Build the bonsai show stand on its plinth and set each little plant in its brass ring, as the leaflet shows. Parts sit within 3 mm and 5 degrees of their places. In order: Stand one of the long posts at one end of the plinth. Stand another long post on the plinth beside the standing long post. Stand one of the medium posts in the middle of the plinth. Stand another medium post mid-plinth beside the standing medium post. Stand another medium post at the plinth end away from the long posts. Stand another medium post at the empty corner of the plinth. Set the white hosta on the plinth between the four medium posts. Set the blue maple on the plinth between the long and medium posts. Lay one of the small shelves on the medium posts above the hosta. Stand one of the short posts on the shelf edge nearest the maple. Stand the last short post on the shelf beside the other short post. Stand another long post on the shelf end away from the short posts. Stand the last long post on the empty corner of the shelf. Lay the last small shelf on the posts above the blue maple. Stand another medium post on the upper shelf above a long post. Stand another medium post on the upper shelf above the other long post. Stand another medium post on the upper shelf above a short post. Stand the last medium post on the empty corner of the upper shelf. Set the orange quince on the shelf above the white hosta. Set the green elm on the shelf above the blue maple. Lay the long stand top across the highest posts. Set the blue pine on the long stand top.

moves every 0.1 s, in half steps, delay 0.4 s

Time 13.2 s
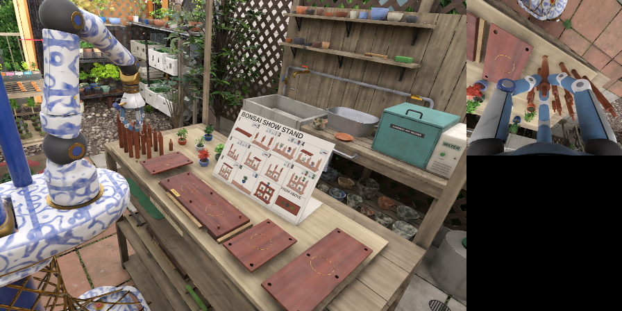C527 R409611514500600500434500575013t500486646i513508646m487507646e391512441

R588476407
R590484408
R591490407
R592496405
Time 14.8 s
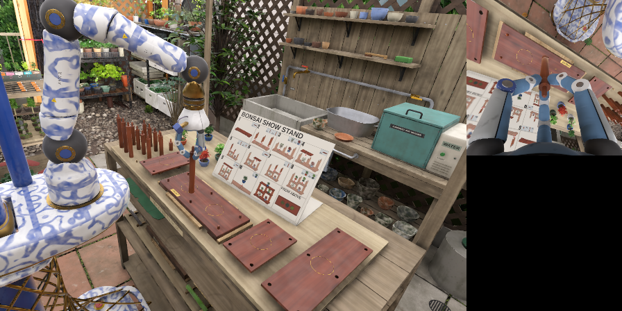C527 R482600439499600501434499575013t500486646i513508646m487507646e407514436

R535508469
R516516490
R506516500
R502512501m517493491
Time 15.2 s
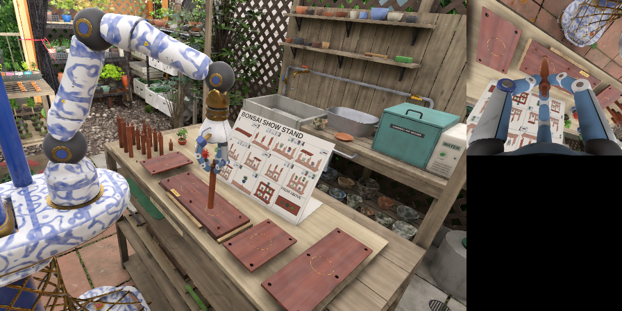C527 R498599422499600501434499575013t500486646i513508646m487507646e422519436

R502508501
hold
hold
hold
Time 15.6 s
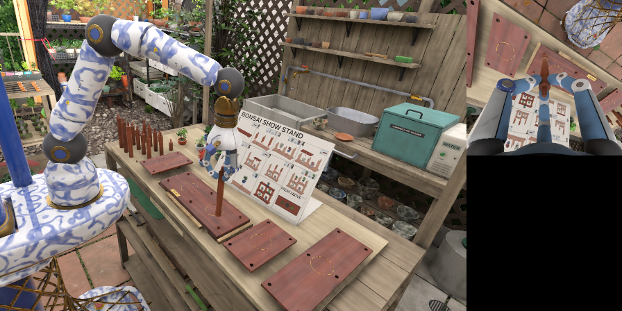C527 R502602420500600500434500575013t500486646i513508646m487507646e425520436

R500506497
R498518496
R500532497498500499500
R500538500
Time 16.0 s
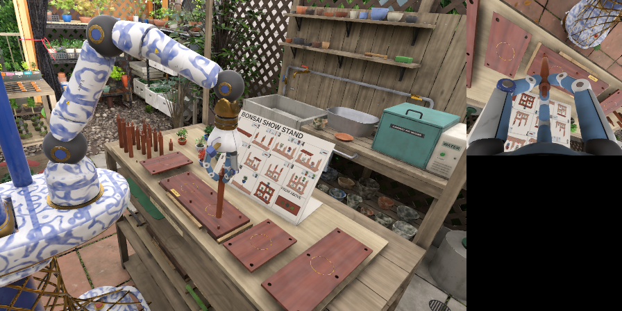C527 R502603420500600500434500575013t500486646i513508646m487508646e425520437

R502536504
R503528505
R503522505
R502516504
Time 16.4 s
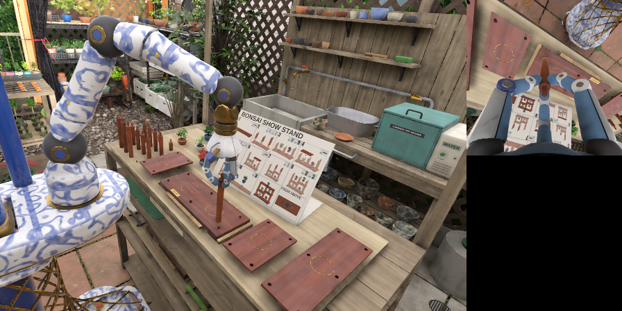C527 R502609420500600500434501575013t500486646i513508646m487508646e426521437

R500512500
R498508499
hold
hold
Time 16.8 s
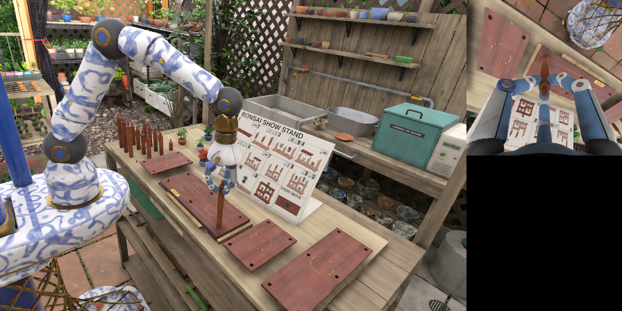C527 R502614421500600499434501575013t500486646i513508646m487508646e428522437

hold
R500498500t500507497i492494496m509496496
R500496500t500499500i499500500m501500500
Ri501500500m499500500
Rt500499500i501501500m499501500
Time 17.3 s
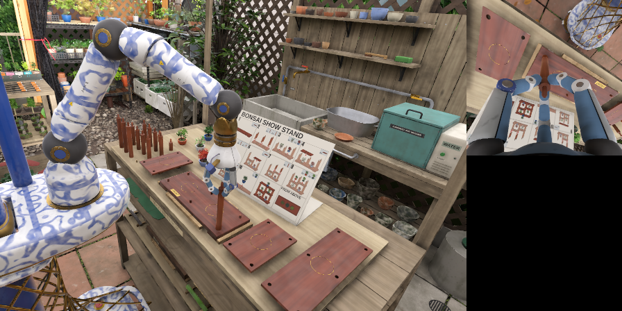C527 R502615420500600499434501575013t500486646i513508646m487508646e428522437

Rt500498499i501501499m499501499
Rt500498499i502501499m498501499
Rt500491500i508504500m492504500
Rt500491501m493504501
hold
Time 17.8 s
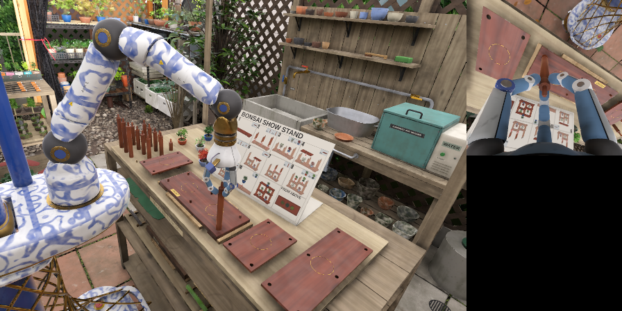C527 R502614421500600499434501575017t500484646i515509647m485509646e428522437

hold
Rm499501500
hold
hold
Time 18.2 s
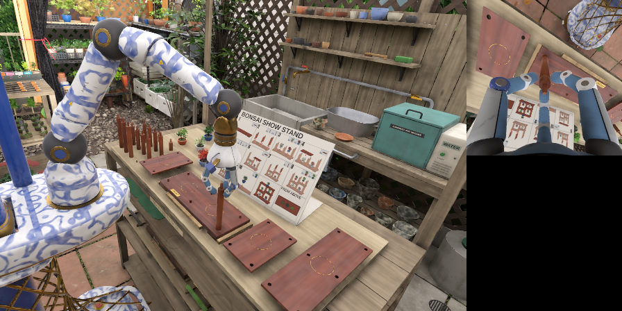C527 R502614420500600499434501575033t500476646i521512646m479512646e428522437

Rm499500500
hold
R500492500
R500480500
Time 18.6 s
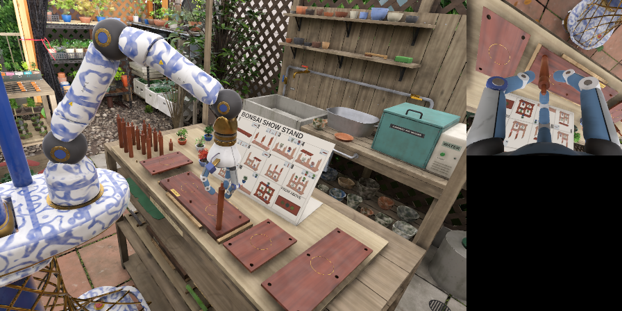C527 R502614420500600499434501575036t500474646i523513647m478513646e428522437

R499456502
R495432506
R478414523
R455410546
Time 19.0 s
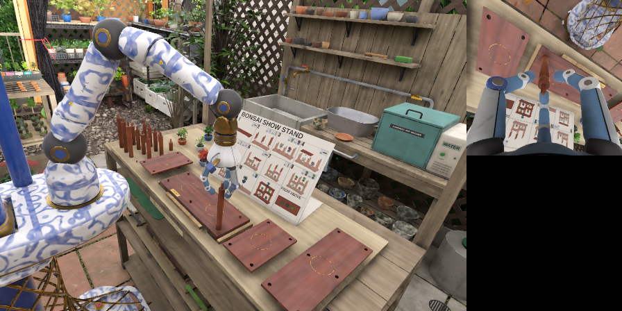C527 R502613421500600499434501575036t500474646i523513647m477513646e427521437

R433426569
R418452583
R412474590502500501500
R410490594
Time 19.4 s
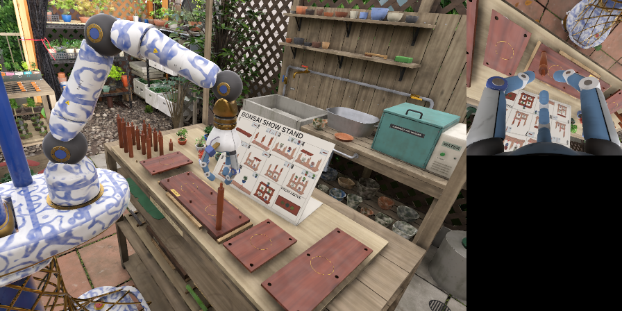C527 R499599424501600499434501575036t500474646i523513647m477513646e418517437

R409498596
R409500596
R408500595
R408500595
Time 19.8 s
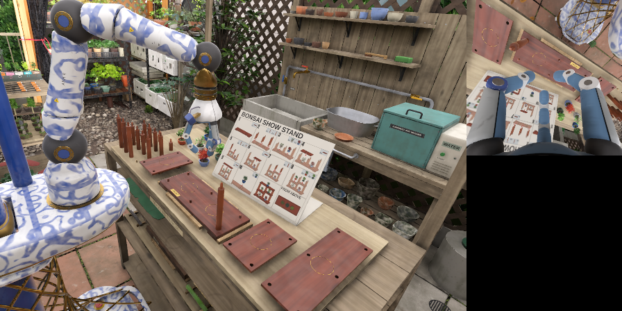C527 R482589441501600499434501575036t500474646i523513647m477513646e400512434

R406502596
R408502597503500503500
R409500596
R408500595
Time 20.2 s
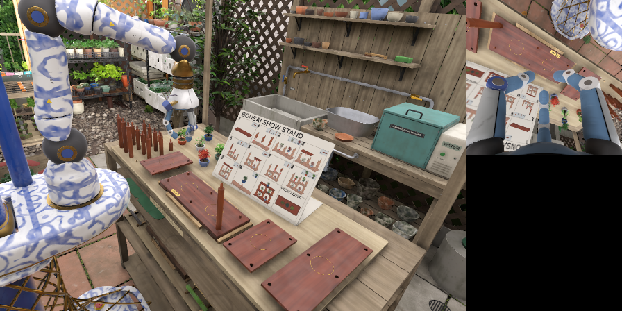C527 R463589460501600499434502575036t500474646i523513647m477513646e388511429

R406502596
R406506596
R408512597
R408516597
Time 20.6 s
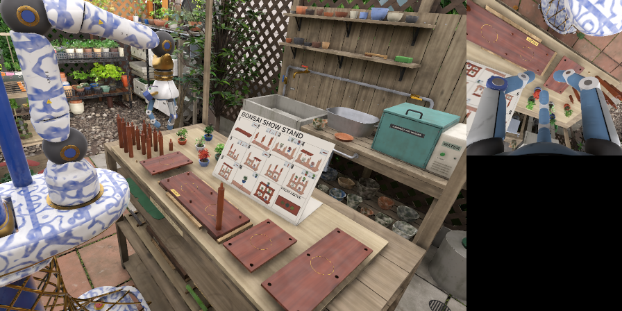C527 R444589479501600499434501575036t500474646i523513647m477513646e383511427

R408524595503498503500
R409532593
R410540592
R412546590
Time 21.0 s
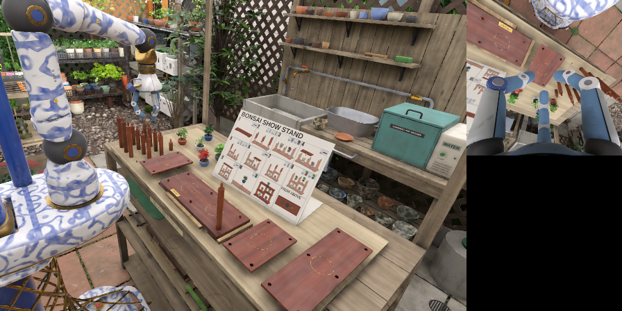C527 R425590499501600499434502575036t500474646i523513647m477513646e386511431

R421546579
R433544569
R454538547
R475532526
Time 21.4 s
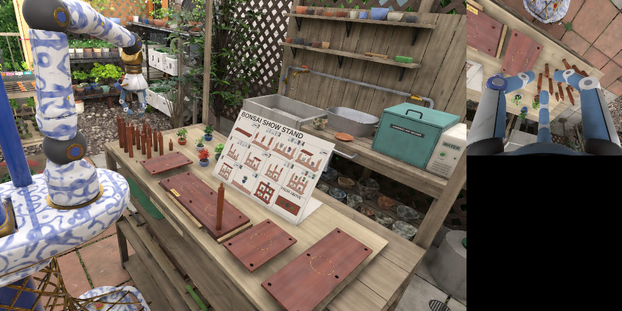C527 R406597517501600499434501575036t500474646i523513647m477513646e391512443

R489522509
R496516502
hold
R500504500
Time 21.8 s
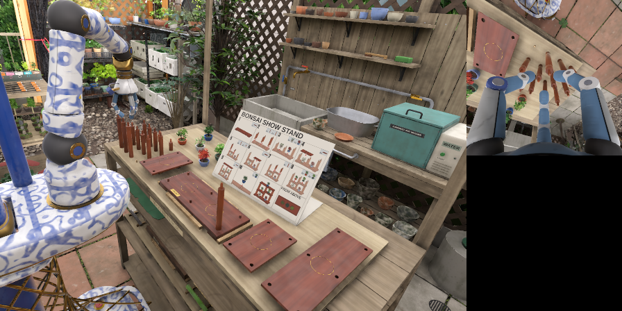C527 R395604529501600499434501575036t500474646i523513647m477513646e394514453

hold
hold
R498510499t500501500i499500500m501500500
R500522497t500502499i497498499m503498499
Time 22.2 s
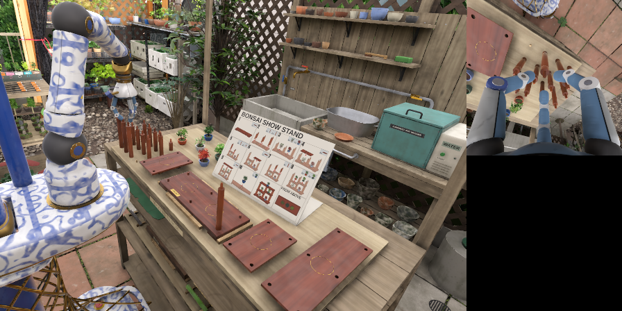C527 R394608530500600500434500575036t500474646i523513647m477513646e395515455

R500532497t500508497i490494496m510494496
R500538500t500504500i496498500m504498500
R500538500t500508501i494497501m506497501
R500532500t500498501i501501501m499501501
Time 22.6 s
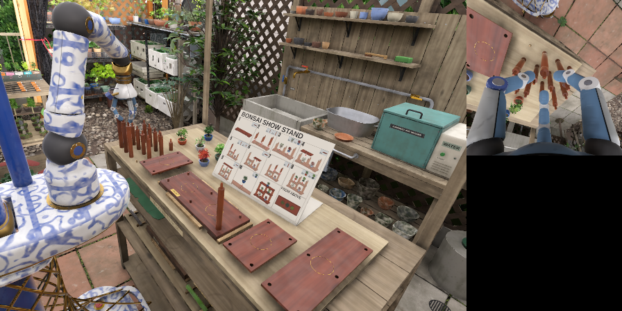C527 R394610530500600500434500575035t500475646i522513646m478513646e395515456

R500522500t500505498i492495497m508495497
R498512499t500503500i498498500m502499500
R500504500t500502501i498499501m502499501
Rt500499500i499499500m501499500
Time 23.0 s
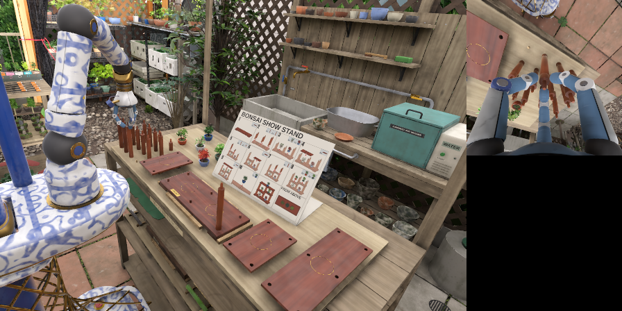C527 R394618530500600500434500575021t500482646i516509646m484509646e396516459

Rt500506496i490494494m511494494
Rt500513493i482490488m518490488
R500498500t500514493i482491488m518490488
R500488500i484491490m516491490
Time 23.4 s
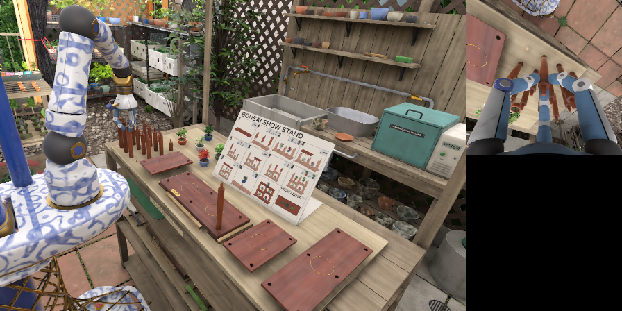C527 R393619530500600500434500575018t500482646i514508646m486508646e396516459

R501478498
R509472492
R520470483m516490490
R546464465
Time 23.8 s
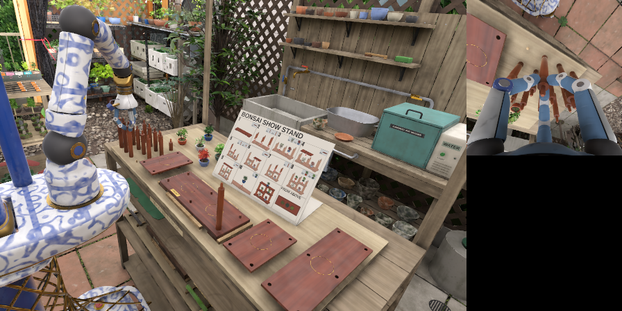C527 R394619530500600500434500575013t500484645i512507644m488507644e396516459

R569458448
R586456434
R594458428
R599464425
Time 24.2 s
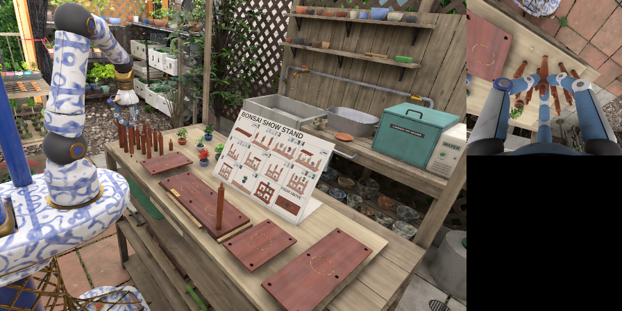C527 R398612526500600500434500575013t500484645i512507644m488507644e395514453

R602470422
R603476420
R603484420
R606490420
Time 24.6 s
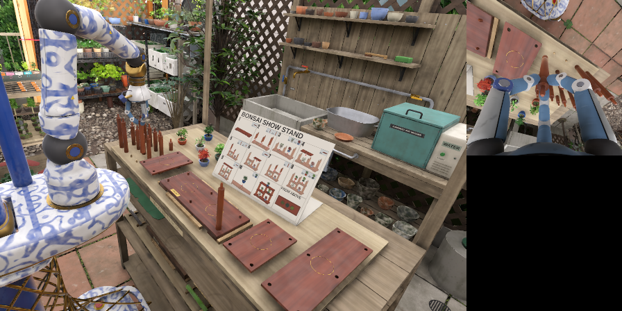C527 R417604512499600501434499575013t500484645i512507644m488507644e392512441

R606496420
R606500420
R606500420
R606500420
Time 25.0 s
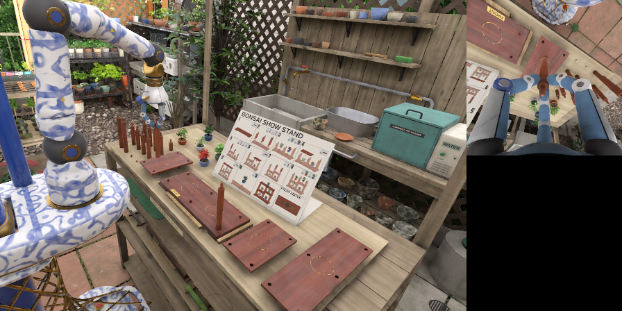C527 R439600496499600501434499575013t500484645i512507644m488507644e391511436

R605502419
R606502420
R606500420497502497500
R608500418
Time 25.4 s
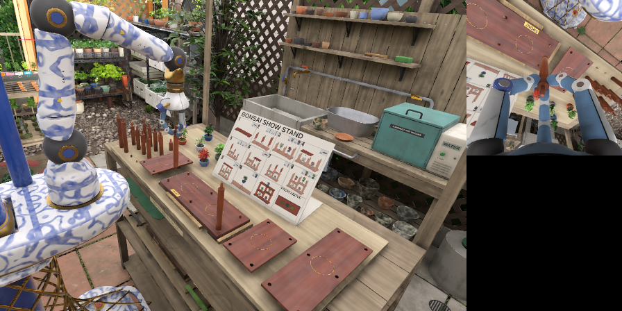C527 R461600479499600501434498575013t500484645i512507644m488507644e396512437

R606500420
R606500420498500499500
R606500420
R605498421m515489490
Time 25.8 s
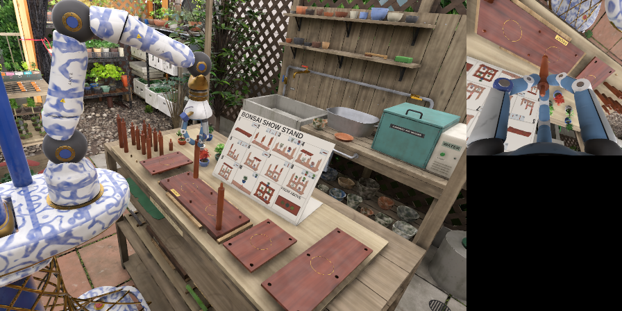C527 R482600463499600501434499575013t500484645i512507644m488507644e408514439

R602498425
R587500436
R567502450
R542510473
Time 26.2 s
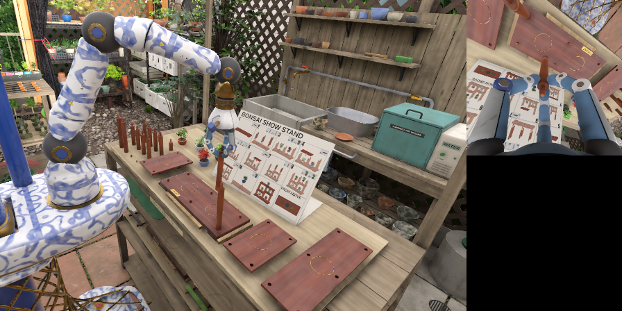C527 R504599447499600501434499575013t500484645i512507644m488507644e425521440

R521516491
R507516501498500499500
R500512503
R500508503
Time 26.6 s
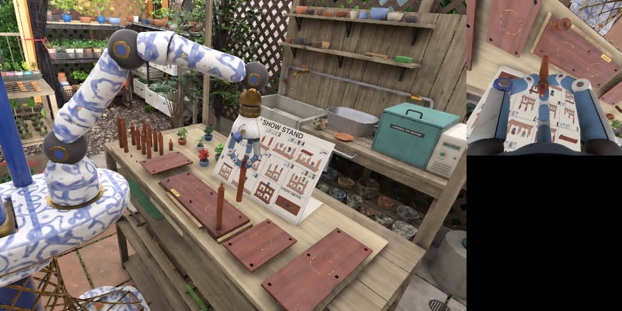C527 R518600436499600501434499575013t500484645i512507644m488507644e438528438

R502502501
hold
hold
R495508496498500499500
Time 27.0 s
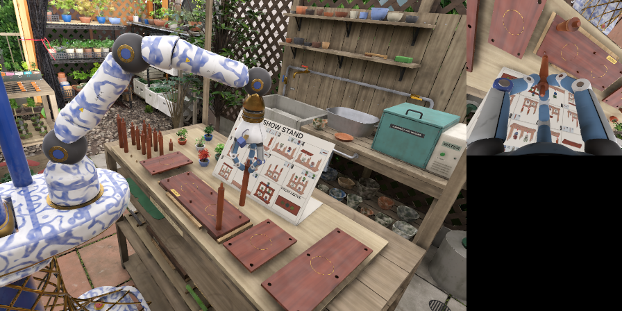C527 R519603436500600500434500575013t500484645i512507644m488507644e439529438

R494516492497500497500
R492528493497500497500
R494538498497500497500
R499538502
R500530506
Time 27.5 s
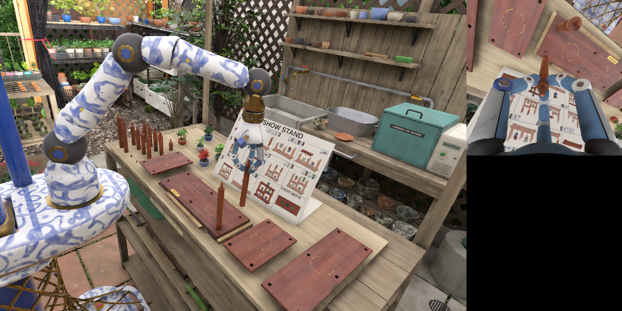C527 R519604436500600500434501575013t500484645i512507644m488507644e438528438

R500522506
R500516503
R502512501
R500510500
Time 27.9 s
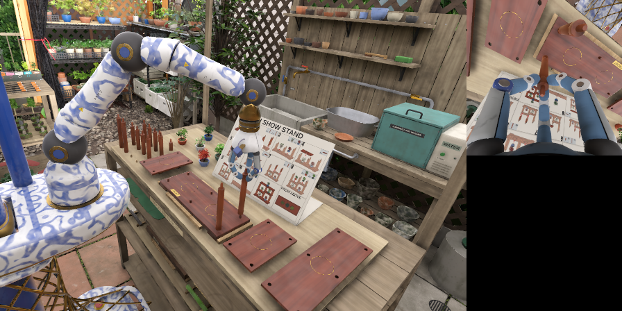C527 R518611435502600498434503575013t500484645i512507644m488506644e439529439

hold
hold
hold
R500500500t500510495i489493494m512492493
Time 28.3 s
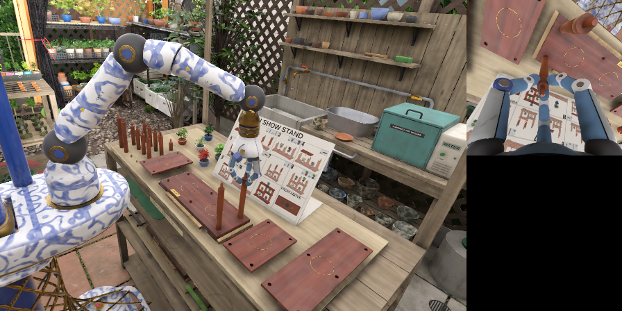C527 R519615436502600498434503575013t500484645i512507644m488506644e439529439

R500498500t500503498i496498498m504497498
Rt500499500i501500500m499500500
Rt500499500i501501500m499501500
Rt500499500i501501500m499501500
Rt500498500i502501500m498501500
Rt500494500i506504500m494503500
Rt500493501i508504501m493504501
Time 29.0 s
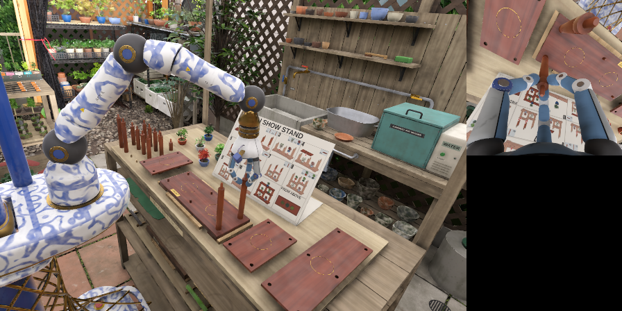C527 R519614436502600498434503575017t500481645i513508645m486508645e439529439

Rt500495501i507504501m494504501
Ri505503501m496503501
Ri503502501
Rm498501501
hold
